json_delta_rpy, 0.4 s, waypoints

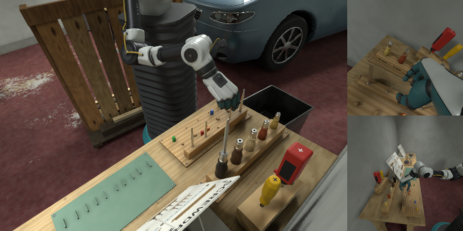R 504 -378 125, 8 19 -98, 94 -34 1, 17, tips 15 24 124, 15 70 125, 6 44 75, -10 40 66, -21 39 60. Base. Camera 654 -923 598, -43 60 -68, 85 51 -9

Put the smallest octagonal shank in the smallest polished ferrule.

{"arm": {"position": {"x": 6.7, "y": 16.3, "z": -17.0}, "grip": 0.11, "thumb": {"thumb_x": 0.0, "thumb_y": 4.0, "thumb_z": 0.0}, "index": {"index_x": 0.1, "index_y": -4.9, "index_z": 0.0}, "middle": {"middle_x": -0.1, "middle_y": 0.2, "middle_z": 0.2}, "ring": {"ring_x": 0.0, "ring_y": 0.0, "ring_z": 0.1}, "little": {"little_x": 0.7, "little_y": -0.3, "little_z": 0.0}}, "base": {"forward": 0.0, "left": 0.1, "turn_left": 0.0}}
